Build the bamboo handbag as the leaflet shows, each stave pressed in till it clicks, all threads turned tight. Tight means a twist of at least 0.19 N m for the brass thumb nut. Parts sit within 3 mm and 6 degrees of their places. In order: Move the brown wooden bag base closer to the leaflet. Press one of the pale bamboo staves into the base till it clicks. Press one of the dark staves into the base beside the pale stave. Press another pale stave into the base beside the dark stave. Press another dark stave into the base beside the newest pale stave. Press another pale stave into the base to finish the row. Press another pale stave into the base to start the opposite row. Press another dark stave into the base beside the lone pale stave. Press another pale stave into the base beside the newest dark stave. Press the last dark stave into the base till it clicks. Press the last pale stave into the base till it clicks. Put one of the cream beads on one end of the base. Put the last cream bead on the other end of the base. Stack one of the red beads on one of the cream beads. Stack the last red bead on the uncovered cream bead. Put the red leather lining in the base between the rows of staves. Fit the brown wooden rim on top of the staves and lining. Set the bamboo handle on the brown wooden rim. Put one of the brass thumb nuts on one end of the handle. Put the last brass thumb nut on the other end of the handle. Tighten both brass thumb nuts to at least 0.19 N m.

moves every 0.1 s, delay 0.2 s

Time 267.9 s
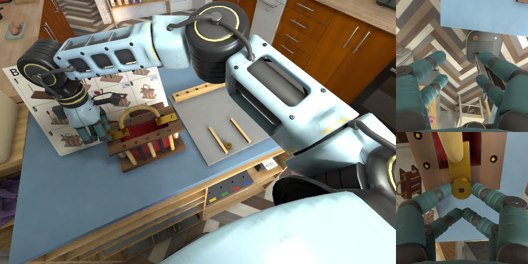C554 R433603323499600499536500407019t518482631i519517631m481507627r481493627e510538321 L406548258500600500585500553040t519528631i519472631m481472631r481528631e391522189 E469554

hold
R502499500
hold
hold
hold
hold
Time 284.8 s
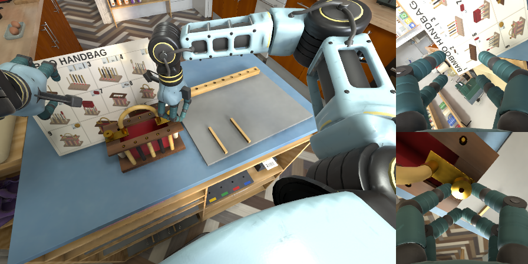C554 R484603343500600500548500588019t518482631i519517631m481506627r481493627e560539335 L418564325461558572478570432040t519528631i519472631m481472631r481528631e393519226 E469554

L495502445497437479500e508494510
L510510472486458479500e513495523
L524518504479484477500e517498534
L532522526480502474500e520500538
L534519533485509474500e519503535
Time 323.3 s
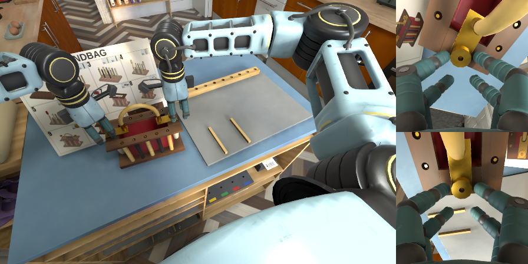C554 R485604346500600499464501593029t519477631i519523631m481520630r481479630e560541335 L433604324500600500579500439029t518522630i519477631m481480630r481520630e406531254 E469554

R493499504500444500500 Le503497501
R494499502500461500500m500501500 Lr500501500
hold
hold
hold
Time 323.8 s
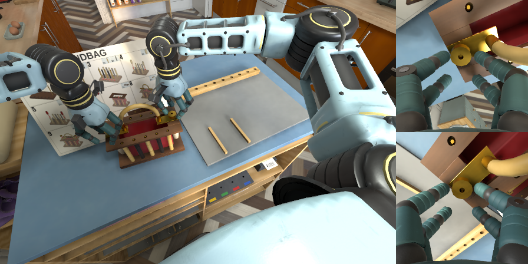C554 R482604349500600500407500536030t519477631i519523631m481522631r481477631e557543336 L436604322500600500600500495030t518523631i519477631m481477631r481523631e408528254 E469554

hold
R501499499500500500500
Rt500504500i500495500m500496500r500504500 Lt500494500i500505500m500505500r500495500
R501500499500504501500 L499500500501504500500
R501500498500508501500t500504500i500495500r500504500 L498500500501508499500t500494500i500505500m500505500
R502500498t500504500i500499500m500496500r500504500 L499500500501509499500i500499500m500504500r500495500
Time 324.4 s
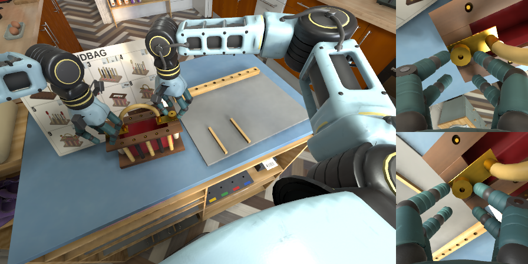C554 R482604349500600500405500531026t519479631i519521631m481521631r481479631e557543336 L436604323500600500600500495025t518520631i519479631m481479631r481521631e408528254 E469554

R502500498500508500500t500499500m500496500 L499500500500509500500t500489495i500517494m500515494r500485494
R503500497500521500500t500510496i500482493m500485494r500515494 L496500501500525500500t500479490i500532484m500529485r500471485
R505500495500539499500t500521490i500465482m500471484r500530484 L493500502500544500500t500477488i500536480m500530482r500471483e497509501
R507500493500552499500t500529484i500456470m500463474r500537473 L491499504500560500500t500481491i500532483m500517490r500484491e496512501
R507499492500557500500t500528485i500458472m500474481r500527481 L492499505501565500500t500483492i500528486m500513492r500487493e498511503
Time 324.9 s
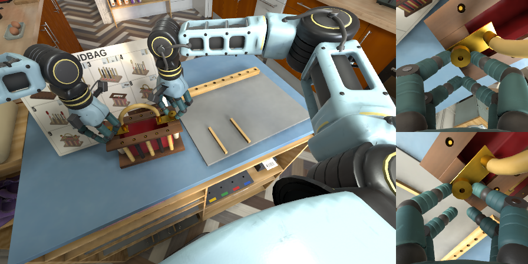C554 R483604349499600500413500550021t518482630i519519631m481510628r481490628e558543336 L435604323500600500596500472018t518516630i519481631m481495626r481506626e407529254 E469554

R505499491500559500500t500527486i500459473m500474483 L493499507501567500500t500484493i500527488m500511494r500489494e500512505
R504499490500559500500t500526487m500475484r500525483 L495499508500567500500t500485494i500525489r500490495e502512506
R502499489500559500500i500460474r500524483 L498499509500568500500m500510495e504512507
R501499489500559500500i500461475m500476484 L500499509500568500500e506512509
R499499489500559500500t501525488i500462476m500477484r500523484 L503499509500568500500t500486494i500524489m500509495r500491495e508510509
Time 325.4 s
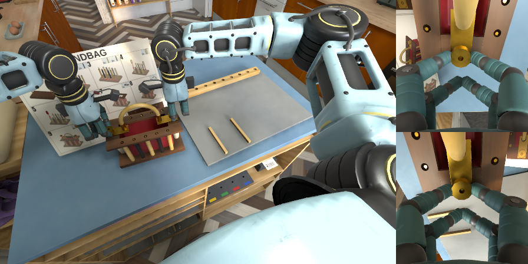C554 R485604345500600500482500598018t518483629i519517631m481505626r481495626e561542335 L431604326501600500529500404018t518516630i519481631m481495626r481506626e406534255 E469554

R498499490500556500500t501524489i500462477m500478485r500522485 L504499508500564500500i500523490r500492496e508510509
R498499493500539500500i500463478m500479486r500522486 L505499505501544500500t501487495m500508496
R499499496500520500500 L503499502501523500500
Rt500523490i500464479m500479487r500521487 Lt500486494m500509495
Rm500480487
